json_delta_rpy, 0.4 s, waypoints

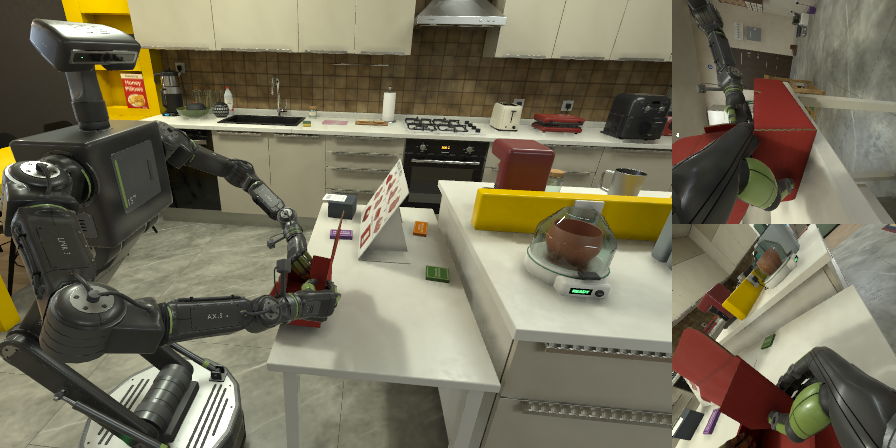R 564 -66 873, 2 97 -23, 98 -7 -19, 20, tips 13 21 124, 21 55 126, 4 56 126, -12 56 122, -28 53 109. L 506 121 765, 67 -28 -69, 20 96 -19, 4, tips 11 -33 123, 19 -52 125, 3 -52 124, -13 -53 121, -27 -56 109. Base. Camera 630 -802 1394, -5 90 -43, 100 7 2

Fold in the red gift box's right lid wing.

{"right": {"position": {"x": 1.3, "y": 2.2, "z": -0.3}, "rotation": {"roll": 0.2, "pitch": 0.1, "yaw": 0.0}, "grip": 0.00, "thumb": {"thumb_x": 4.5, "thumb_y": 36.5, "thumb_z": -12.2}, "index": {"index_x": -1.1, "index_y": -20.9, "index_z": -10.0}, "middle": {"middle_x": 0.7, "middle_y": -14.1, "middle_z": -5.8}, "ring": {"ring_x": 0.8, "ring_y": -7.8, "ring_z": -3.4}, "little": {"little_x": -0.1, "little_y": -2.7, "little_z": 0.0}}, "left": {"position": {"x": -4.2, "y": -3.4, "z": -18.2}, "rotation": {"roll": 0.6, "pitch": -1.6, "yaw": -0.1}, "grip": 0.00, "thumb": {"thumb_x": 8.0, "thumb_y": -32.2, "thumb_z": -14.7}, "index": {"index_x": 0.2, "index_y": 16.0, "index_z": -7.6}, "middle": {"middle_x": 1.3, "middle_y": 8.3, "middle_z": -4.2}, "ring": {"ring_x": 0.8, "ring_y": 4.6, "ring_z": -1.9}, "little": {"little_x": 0.1, "little_y": 0.5, "little_z": -0.1}}, "base": {"forward": 0.0, "left": 0.1, "turn_left": 0.0}}
